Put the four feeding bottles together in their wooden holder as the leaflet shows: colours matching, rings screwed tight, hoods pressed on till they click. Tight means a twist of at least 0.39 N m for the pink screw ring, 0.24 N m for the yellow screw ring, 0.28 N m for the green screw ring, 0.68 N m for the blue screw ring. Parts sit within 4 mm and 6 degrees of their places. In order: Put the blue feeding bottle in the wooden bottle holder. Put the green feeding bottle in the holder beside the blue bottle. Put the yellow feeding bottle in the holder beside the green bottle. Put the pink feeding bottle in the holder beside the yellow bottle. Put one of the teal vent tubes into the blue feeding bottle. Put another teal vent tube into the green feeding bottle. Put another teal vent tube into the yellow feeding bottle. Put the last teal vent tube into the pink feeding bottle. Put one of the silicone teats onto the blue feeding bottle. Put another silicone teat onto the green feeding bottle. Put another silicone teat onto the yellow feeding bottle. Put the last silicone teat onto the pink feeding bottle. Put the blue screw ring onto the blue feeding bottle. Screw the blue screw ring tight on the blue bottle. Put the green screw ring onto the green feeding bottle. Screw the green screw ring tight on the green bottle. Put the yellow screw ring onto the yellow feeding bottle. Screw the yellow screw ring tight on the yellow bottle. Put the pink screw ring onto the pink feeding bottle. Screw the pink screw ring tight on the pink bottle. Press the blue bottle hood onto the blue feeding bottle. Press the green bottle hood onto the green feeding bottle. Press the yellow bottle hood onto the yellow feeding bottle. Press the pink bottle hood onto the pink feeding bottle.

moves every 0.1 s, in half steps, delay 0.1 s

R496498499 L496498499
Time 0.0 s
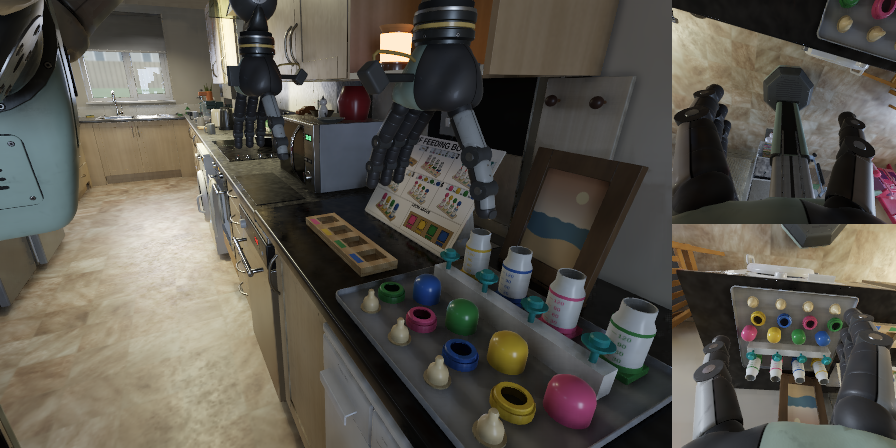C522 R524526344500600500443500582126t500425645i523574647m500574647r477574647e506437274 L464524409499600500557501418126t500576645i523426647m500426647r477426647e406432453

R497492499 L496494499
R498480501e501482504 L498480501e502484499
R496464501e502466506 L498464501e502466499
R496450499e499456504 L496452499e502456499
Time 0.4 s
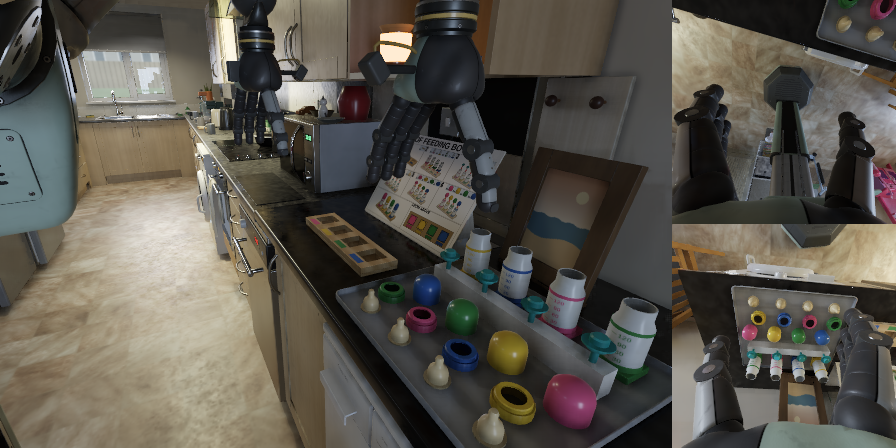C522 R524521344500600500443500582126t500425645i523574647m500574647r477574647e506433274 L464520409499600500557501418126t500576645i523426647m500426647r477426647e406428453

R496450499e499456504 L496450499e500458500
R496456499e502458506 L496454499e502460499
R496458501e502458506 L498458501e502460499
R498462501e504462505 L498464501e504464501
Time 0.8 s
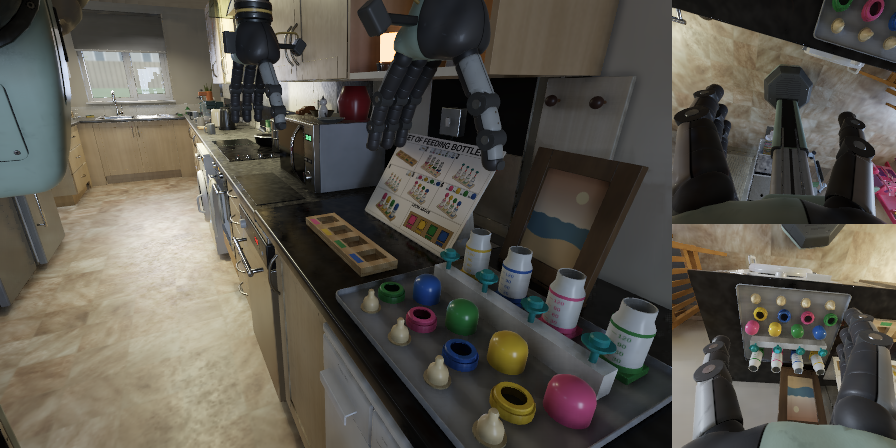C522 R524511344500600500443500582126t500425645i523574647m500574647r477574647e506424274 L464510409499600500557501418126t500576645i523426647m500426647r477426647e405418452

R498474501e506470504 L498476501e507470502
hold
hold
hold
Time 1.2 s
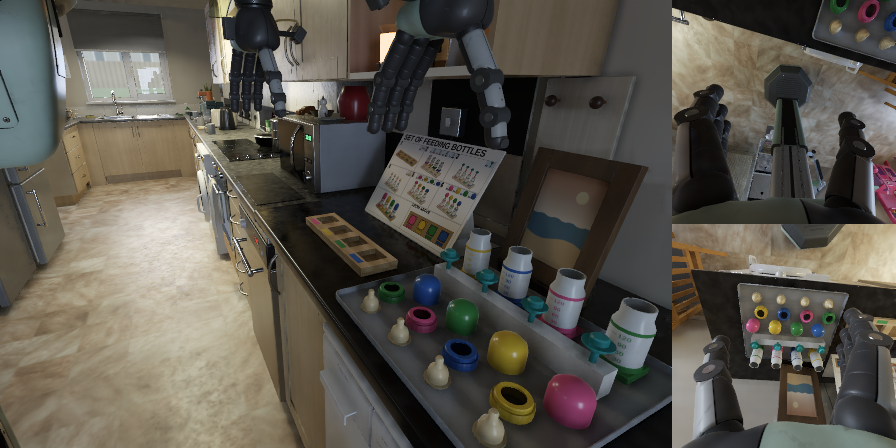C522 R524509344500600500443500582126t500425645i523574647m500574647r477574647e506420274 L464507409499600500557501418126t500576645i523426647m500426647r477426647e406414453

hold
hold
B501502500
L496498499 B504510502
B509521505
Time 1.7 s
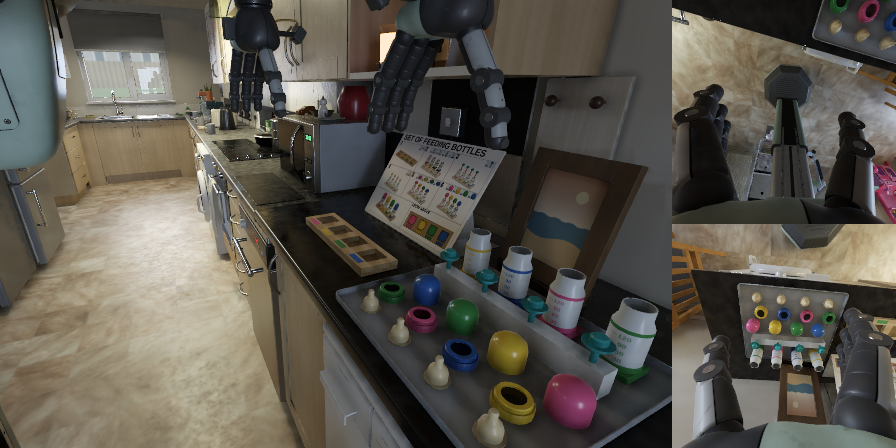C522 R524508344500600500443500582126t500425645i523574647m500574647r477574647e506420276 L464507410499600501557501418126t500576645i523426647m500426647r477426647e405414454

B514532507
B518542509
B521551511
B523557513
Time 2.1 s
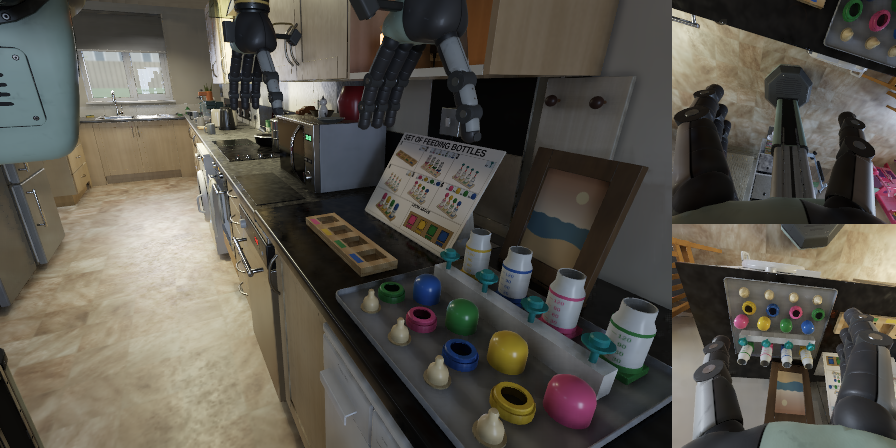C522 R520509364500600500441500581126t500425645i523574647m500574647r477574647e504420298 L459507428499600501559501419126t500576645i523426647m500426647r477426647e398415474

B524559513
B524558513
B523556512
B520550511
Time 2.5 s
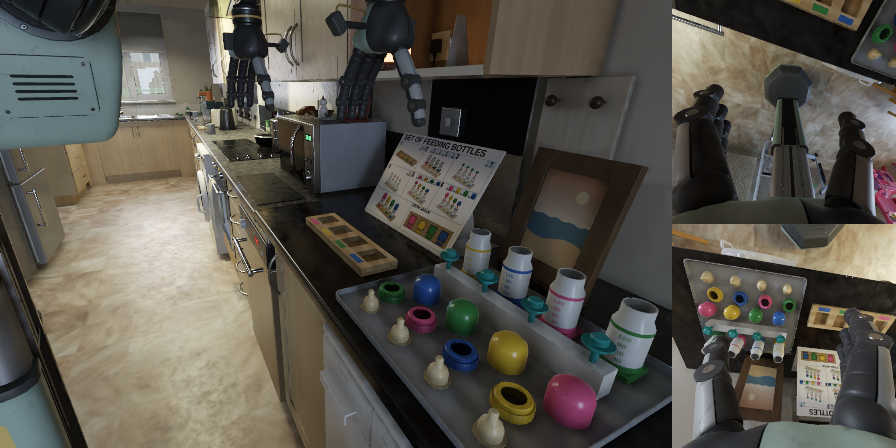C522 R513508397500600500438500579126t500425645i523574647m500574647r477574647e499420328 L448507458499600500562501422126t500576645i523426647m500426647r477426647e387414500

B518544510
B515536508
B511525505
B505514503
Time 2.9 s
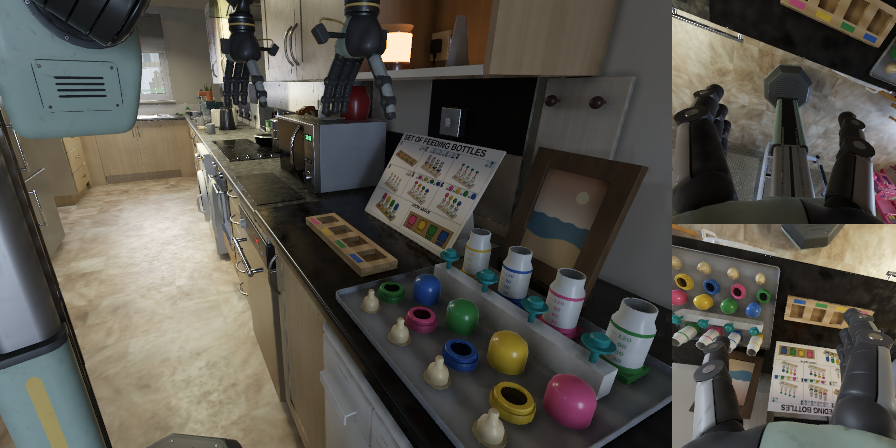C522 R506508420500600500436501577126t500425645i523574647m500574647r477574647e495420348 L440507479499600500564500423126t500576645i523426647m500426647r477426647e379414517

hold
hold
hold
hold
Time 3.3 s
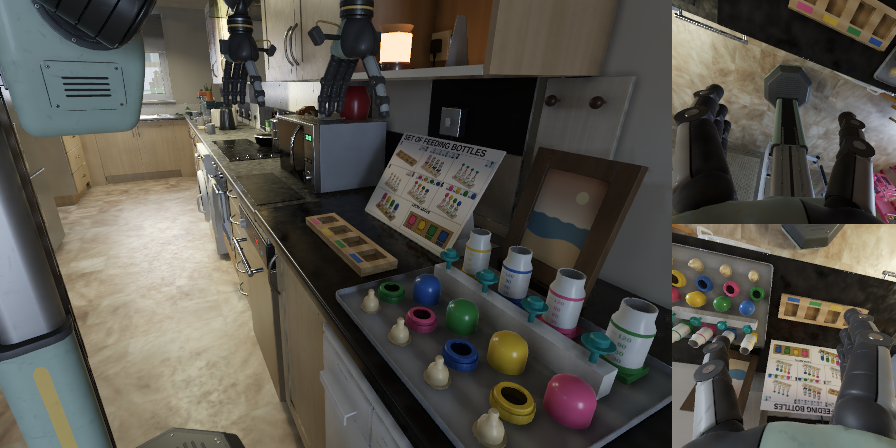C522 R506508420500600500436500577126t500425645i523574647m500574647r477574647e495420349 L440507479499600500564501423126t500576645i523426647m500426647r477426647e379414518

hold
hold
hold
hold
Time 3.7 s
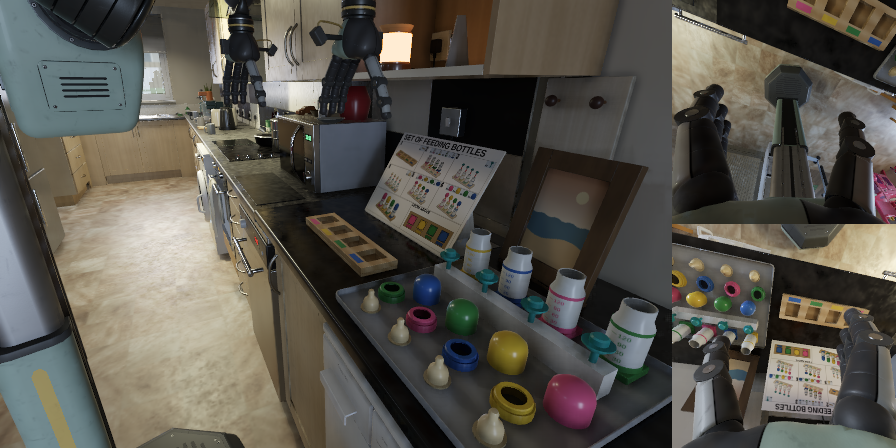C522 R506509421500600500436500577126t500425645i523574647m500574647r477574647e495420349 L440507481499600500565501424126t500576645i523426647m500426647r477426647e378414518

hold
hold
hold
R502496499
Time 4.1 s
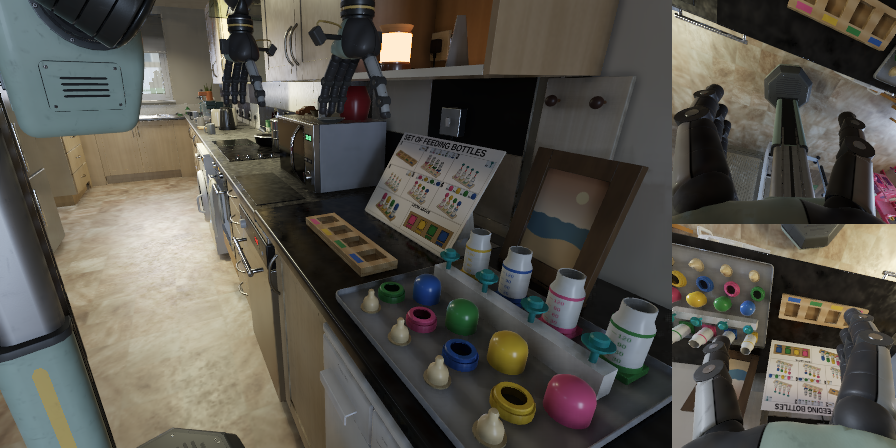C522 R506508420500600500436500577126t500425645i523574647m500574647r477574647e495420349 L440507480499600500564501424126t500576645i523426647m500426647r477426647e379414518

R508494498501502497500
R513490494
R519486486503502497500e492494488
R527484481504504494500e488492483
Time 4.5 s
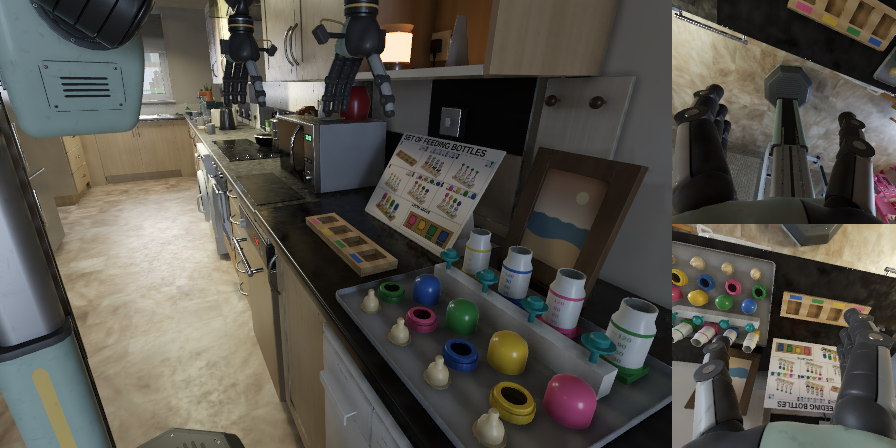C522 R509507420501600501437500577126t500425645i523574647m500574647r477574647e494419347 L440507480499600500564501424126t500576645i523426647m500426647r477426647e379414518

R534480476504506492500e489494478
R540478473504506492500e490496474
R543476470506506494500e486494469
R547472464508508491500e482496464
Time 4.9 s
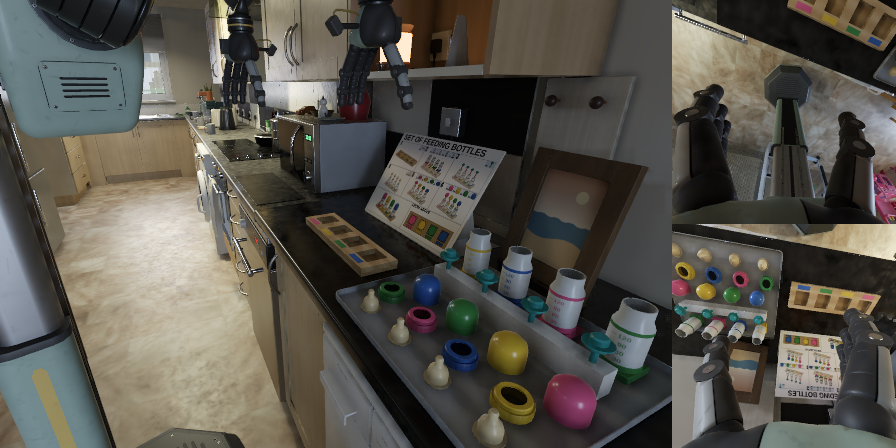C522 R517503414506600505440500580126t500425645i523574647m500574647r477574647e491418340 L440507480499600500564501424126t500576645i523426647m500426647r477426647e379414518

R551470456508508491500e481498460
R553470449508508491500e480500458
R555470442509510489500e480504456
R554470439509510489500e477508455
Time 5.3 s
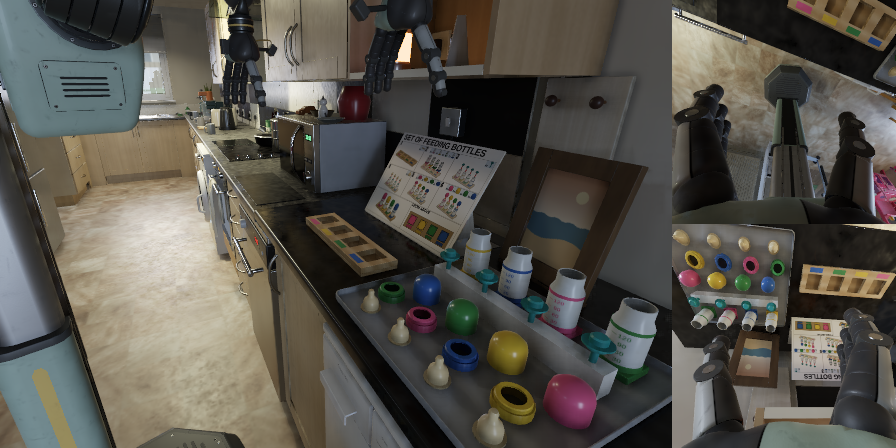C522 R529497404512599511445498583126t500425645i523574647m500574647r477574647e486419329 L440507480499600500564501424126t500576645i523426647m500426647r477426647e379414518

R553472435510508491500e477510455
R551476431510508491500e478514452
R550480425510510491500e478520450
R546488422510508493500e478526452
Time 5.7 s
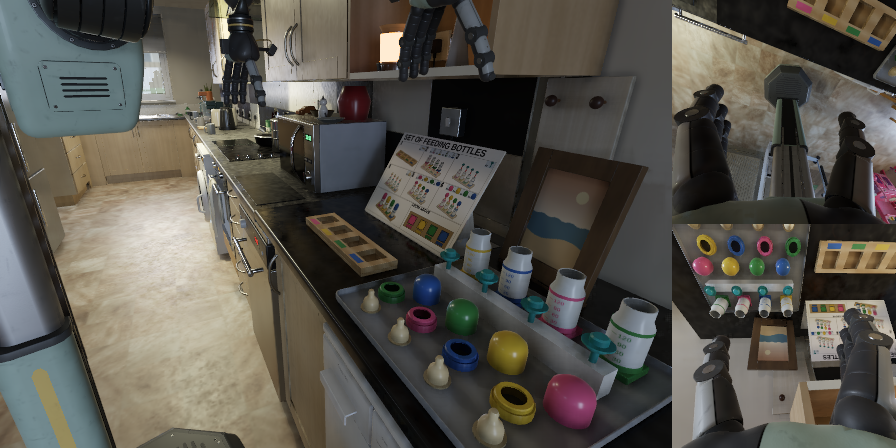C522 R542492390520596518450495586126t500425645i523574647m500574647r477574647e480423317 L440507480499600500564501424126t500576645i523426647m500426647r477426647e379414518

R544494421510508493500e481530454
R541500424510506493500e483534455
R537508425510506493500e484540457
R534516428510504493500e488544462 L496500501
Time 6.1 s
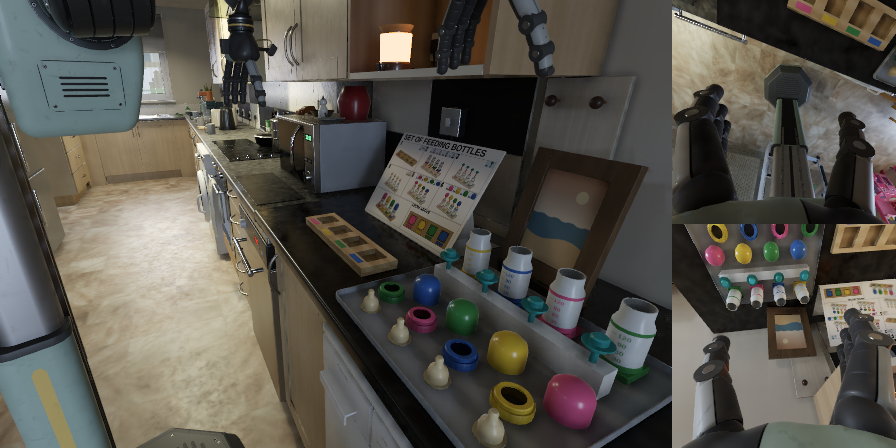C522 R552492373525593525454489588126t500425645i523574647m500574647r477574647e476431307 L440507480499600500564501424126t500576645i523426647m500426647r477426647e379414518

R529522434509502495500e491548465
R526530443509500495500e497550472
R525536452509498495500e501552477
R525542459507498496500e505554482
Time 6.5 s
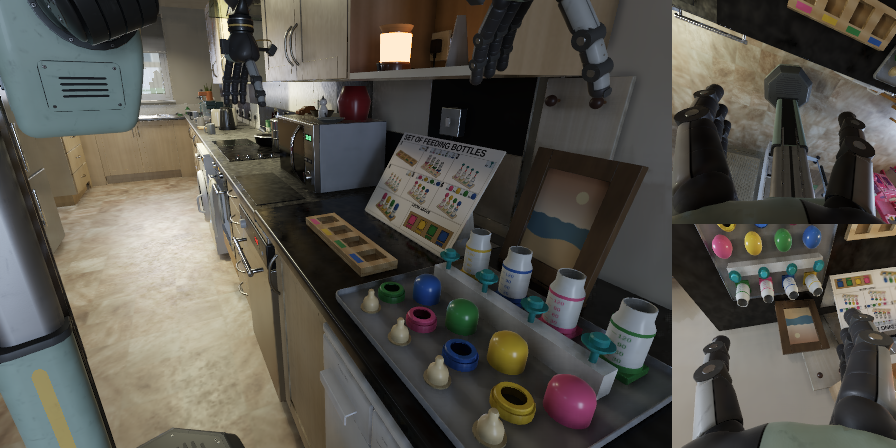C522 R559498360529590532454484587126t500425645i523574647m500574647r477574647e474443299 L440507480499600500564501424126t500576645i523426647m500426647r477426647e378414518

R521546468506496498500e508554487
R518546477505492496500e512554492
R517548488505492496500e513554496
R516548497503490497500e520550504
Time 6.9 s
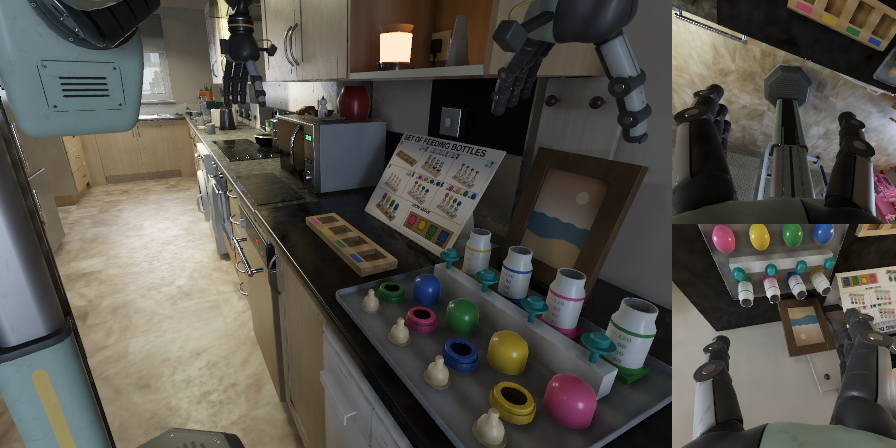C522 R565508354529587538449480584126t500425645i523574647m500574647r477574647e476454297 L440507480499600500564501424126t500576645i523426647m500426647r477426647e378415518

R516546503501488496500e521548506
R516542510501488496500e522542510
R516538516501488496500e526538515
R516534518498486494500e527532519
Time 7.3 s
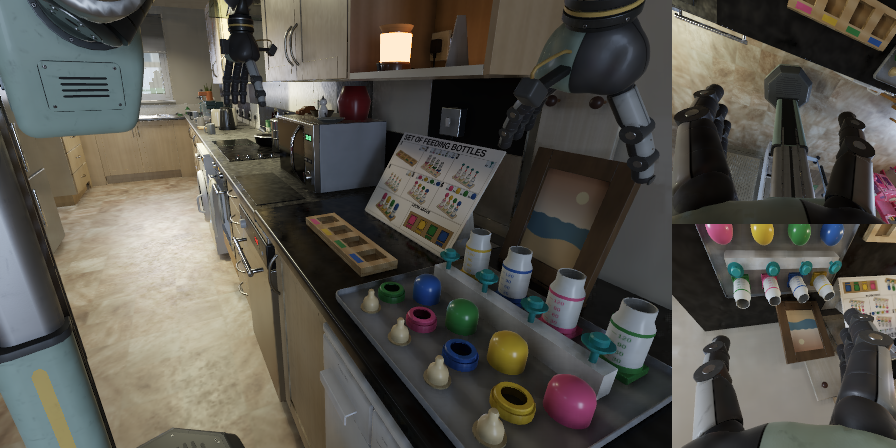C522 R569518356528586542441481579126t500425645i523574647m500574647r477574647e480463299 L440507480499600500564501424126t500576645i523426647m500426647r477426647e378415518

R517530522498486494500e528526521
R516528524498486494500e528522522
R514520525496486493500e526518523
R514514525495486491500
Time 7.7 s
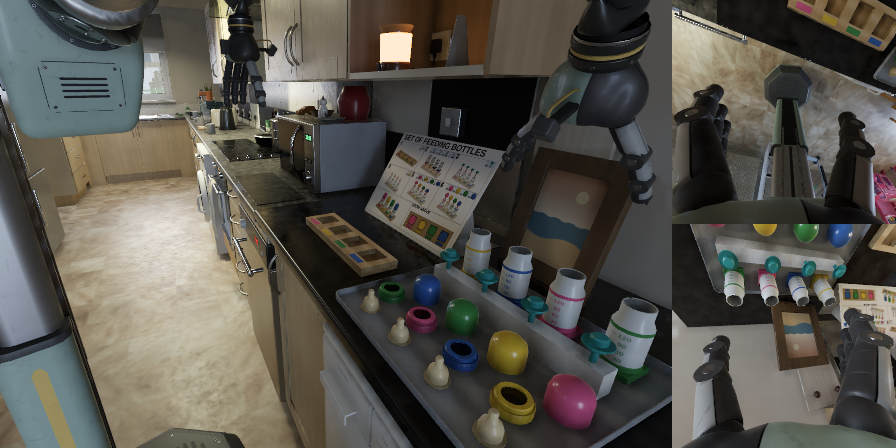C522 R574525361527586544432484572126t500425645i523574647m500574647r477574647e485468303 L440507480499600500564501424126t500576645i523426647m500426647r477426647e378414518

R514512523496486493500
R515508520496488493500
R512504519494488494500e520508523
R509502516494490494500e517504520
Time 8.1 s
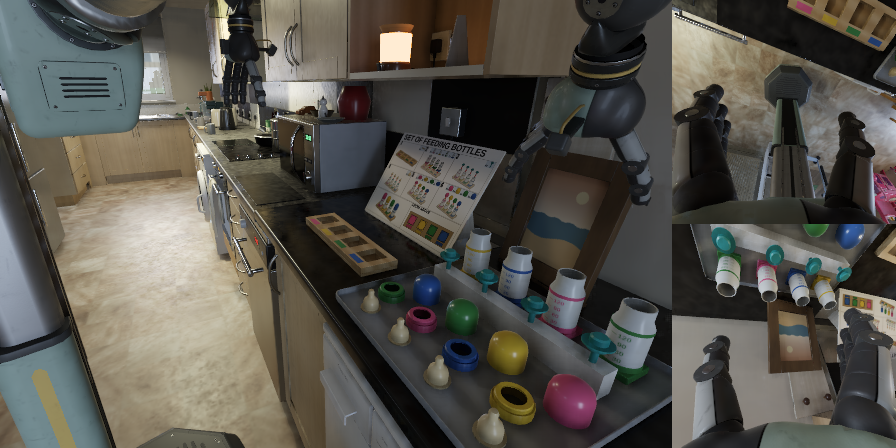C522 R578528365527586544425491565126t500425645i523574647m500574647r477574647e490470307 L440507480499600500564501424126t500576645i523426647m500426647r477426647e378414518

R511498515496490493500e516496518 Le506500498
R510498512496492493500e513498515
R508492512496492493500e513498515
R506496511494494496500e513498515
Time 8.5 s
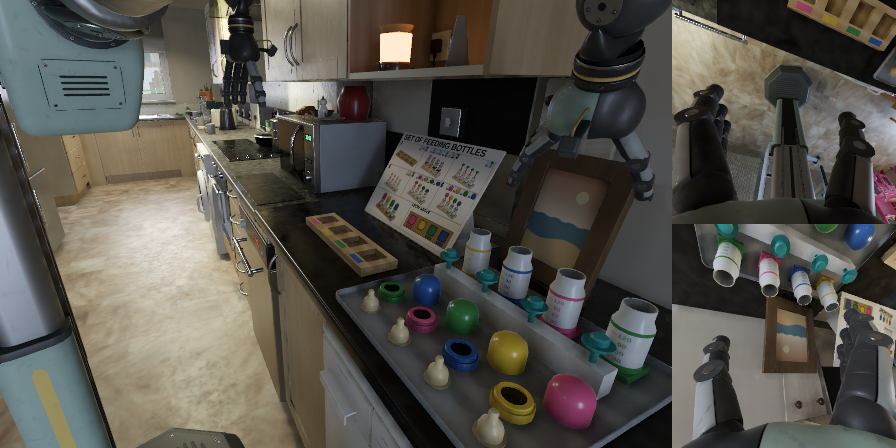C522 R581528368528586542420497560126t500425645i523574647m500574647r477574647e492469310 L440507480499600500564501424126t500576645i523426647m500426647r477426647e378414518

R504498505497496497500e510498512
R501496504497496499500e507498510
R499496503
R499496503499500498500
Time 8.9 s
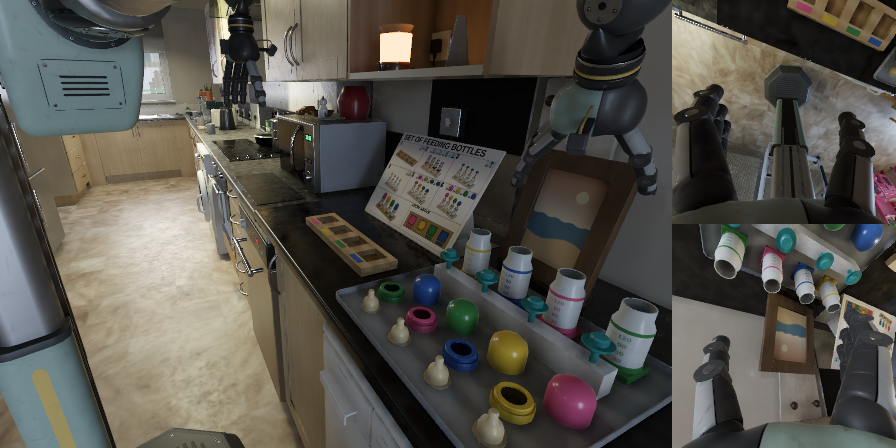C522 R582527369528587541418500557126t500425645i523574647m500574647r477574647e494469312 L440507480499600500564501424126t500576645i523426647m500426647r477426647e378414518

hold
hold
hold
hold
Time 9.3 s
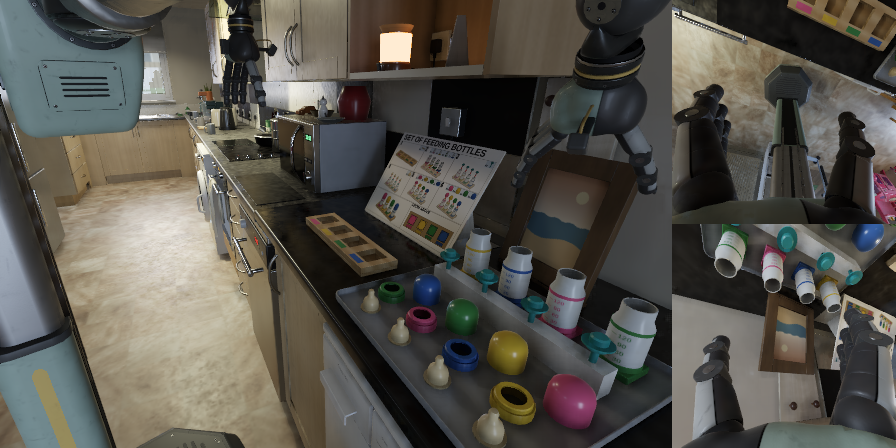C522 R583527370529587541418500557126t500425645i523574647m500574647r477574647e493469311 L440507480499600500564501424126t500576645i523426647m500426647r477426647e378414518

hold
R494494502
R492494502
hold
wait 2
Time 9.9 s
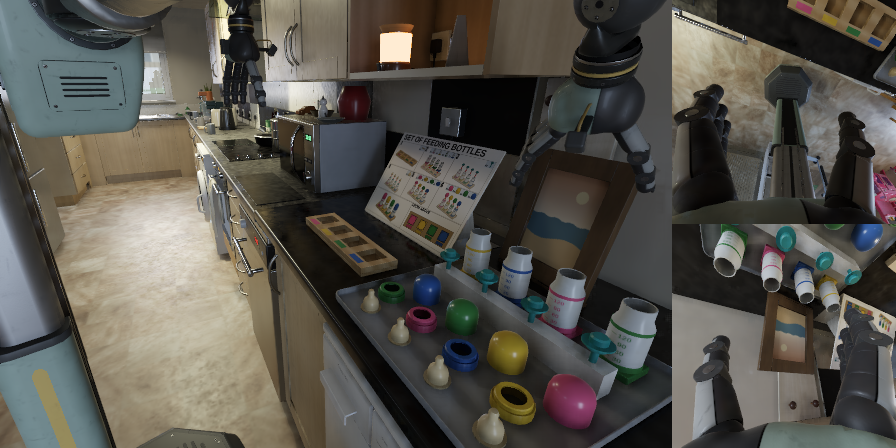C522 R582527370529587541418500557126t500425645i523574647m500574647r477574647e493469311 L440507480499600500564501424126t500576645i523426647m500426647r477426647e378414518

Ri500503499r500503499
Ri500511495r500511495
Ri500517491r500517491
Ri500521487r500521487
Ri500517489r500517489
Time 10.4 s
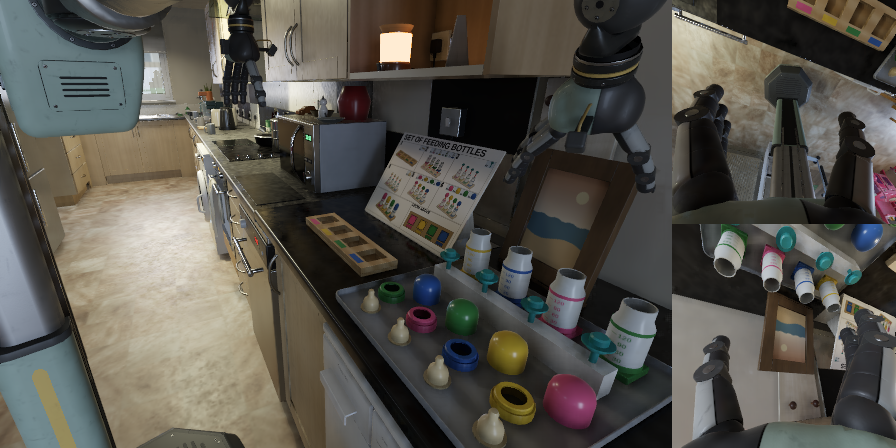C522 R582527370529587541418500557126t500425645i523589639m500574647r477589639e493469311 L440507480499600500564501424126t500576645i523426647m500426647r477426647e378414518

Ri500511492r500511492
Ri500507494r500507494
hold
hold
